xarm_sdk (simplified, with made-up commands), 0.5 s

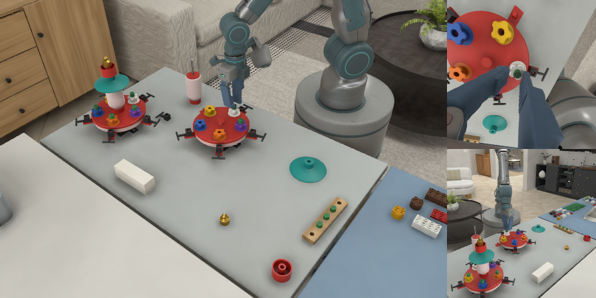R 356 -224 861, -2 0 -100, -100 0 2, 24. Base. Camera 1216 465 1640, -56 -49 -67, -64 77 -3
arm.set_servo_cartesian([355.8, -224.1, 861.0, 179.0, -0.1, -89.8])
arm.set_gripper_position(227)
base.move(0.0, 0.0, 0.0)

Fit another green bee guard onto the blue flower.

arm.set_servo_cartesian([391.1, -117.9, 874.8, 179.2, 0.0, -68.5])
base.move(0.1, 0.1, 0.0)
